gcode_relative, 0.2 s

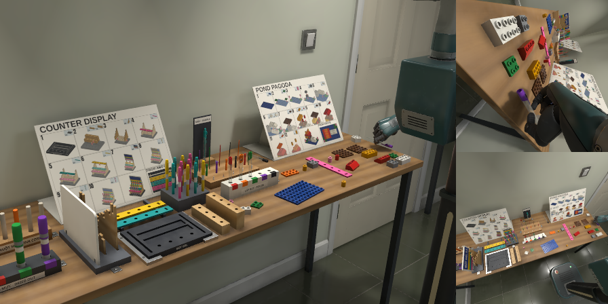R 484 -411 21, 58 -3 -81, 2 100 -2, 1, tips 18 35 106, 19 56 108, 7 45 63, -10 43 56, -22 42 51. Base. Camera -703 1439 785, 71 -61 -37, -64 -77 4

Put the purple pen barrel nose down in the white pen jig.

G91 G1 X0.4 Y0.9 Z31.0 A0.0 B0.0 C0.0 S0.0
M100 (thumb) 0.0 -3.0 1.0
M100 (index) 0.0 3.0 1.2
